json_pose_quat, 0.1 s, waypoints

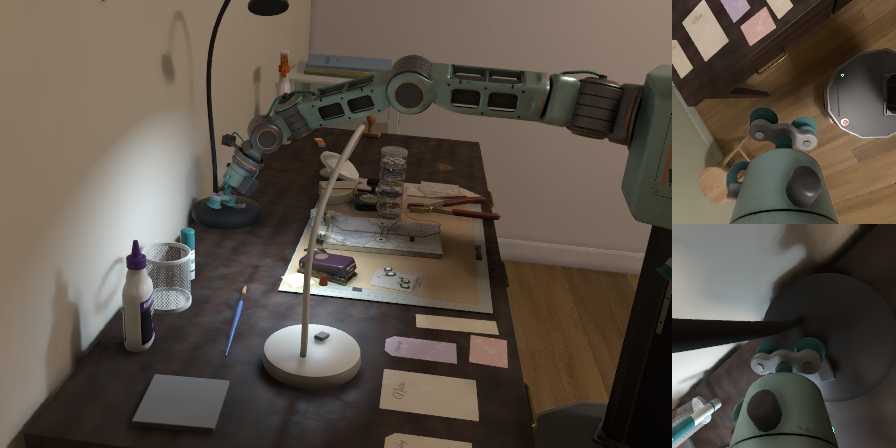R 394 -924 36, 36 -37 -85, -93 -5 -37, 40. L 435 -7 180, 15 -38 -91, -90 33 -28, 40. Camera 1548 79 642, -79 -48 -39, -54 84 6
{"right": {"position": [0.394, -0.924, 0.036], "rotation": [0.002, 0.674, -0.688, 0.270], "gripper": 0.040}, "left": {"position": [0.435, -0.007, 0.180], "rotation": [0.043, 0.541, -0.816, 0.202], "gripper": 0.040}}

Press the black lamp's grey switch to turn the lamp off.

{"right": {"position": [0.390, -0.882, 0.073], "rotation": [-0.031, 0.631, -0.729, 0.266]}, "left": {"position": [0.436, -0.006, 0.180]}}
